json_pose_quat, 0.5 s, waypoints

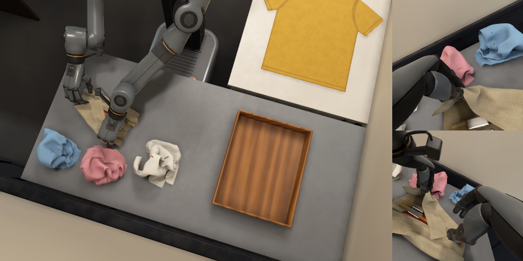R 565 -170 89, 30 20 -93, 95 -9 29, 35, tips 17 20 124, 26 72 124, 6 72 124, -15 72 121. L 686 -56 48, 16 -26 -95, -99 -1 -16, 0, tips 16 -40 125, 24 -54 126, 6 -52 127, -13 -47 121. Base. Camera 781 347 1165, -19 -6 -98, -30 95 0
{"right": {"position": [0.565, -0.170, 0.089], "rotation": [0.032, 0.717, 0.672, 0.181], "gripper": 0.035, "thumb": [0.017, 0.020, 0.124], "index": [0.026, 0.072, 0.124], "middle": [0.006, 0.072, 0.124], "ring": [-0.015, 0.072, 0.121]}, "left": {"position": [0.686, -0.056, 0.048], "rotation": [0.038, 0.695, -0.702, 0.151], "gripper": 0.000, "thumb": [0.016, -0.040, 0.125], "index": [0.024, -0.054, 0.126], "middle": [0.006, -0.052, 0.127], "ring": [-0.013, -0.047, 0.121]}, "base": [0.000, 0.000, 0.000]}

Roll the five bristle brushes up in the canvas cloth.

{"right": {"position": [0.573, -0.157, 0.077], "rotation": [-0.019, 0.767, 0.631, 0.115], "gripper": 0.034, "thumb": [0.017, 0.021, 0.124]}, "left": {"position": [0.677, -0.056, 0.049], "rotation": [0.042, 0.691, -0.703, 0.165], "thumb": [0.019, -0.061, 0.117], "index": [0.023, -0.042, 0.121], "middle": [0.006, -0.043, 0.122], "ring": [-0.013, -0.048, 0.121]}}
